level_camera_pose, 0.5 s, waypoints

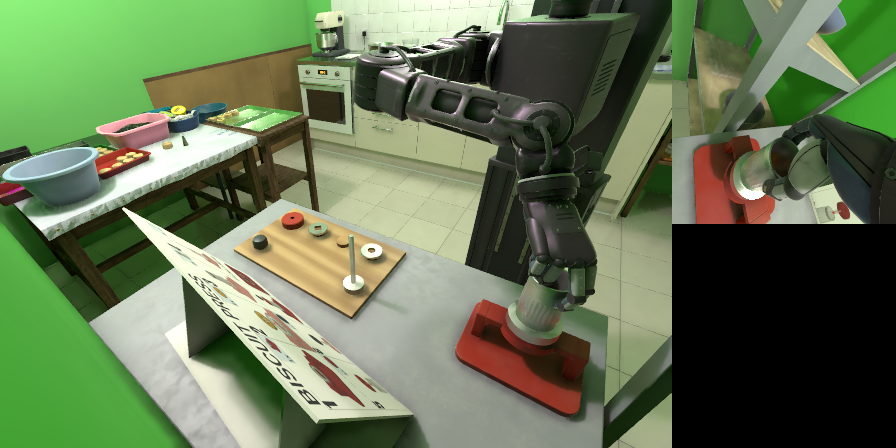R 265 326 288, 0 100 1, 4 1 -100, 45, tips 12 10 104, 20 68 105, 5 68 105, -8 34 50, -17 33 45. Base. Camera 1327, -4 58 81, 100 7 0
R566582322500600501504501400045t500500500i500500500m500500500r500500500l500500500 B500500500

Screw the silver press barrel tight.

R566582322500600500424500435031t501514498i499491499m500490498r500501498l500501499
